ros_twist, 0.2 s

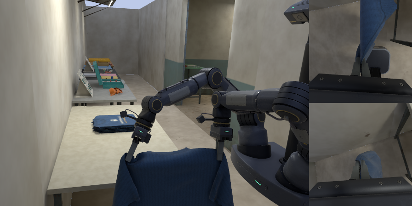R 715 0 267, 45 29 -85, -13 -91 -38, 3. L 367 49 267, 9 23 -97, -14 -96 -24, 3. Base. Camera 839 832 706, -24 -94 -26, -97 24 4

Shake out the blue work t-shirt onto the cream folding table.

right_twist: {linear: {x: 0.000, y: 0.000, z: 0.000}, angular: {x: 0.00, y: 0.00, z: 0.00}}
right_gripper: {position: 0.000}
left_twist: {linear: {x: 0.000, y: 0.000, z: 0.000}, angular: {x: 0.00, y: 0.00, z: 0.00}}
left_gripper: {position: 0.000}
cmd_vel: {linear: {x: 0.000, y: 0.000}, angular: {z: 0.00}}
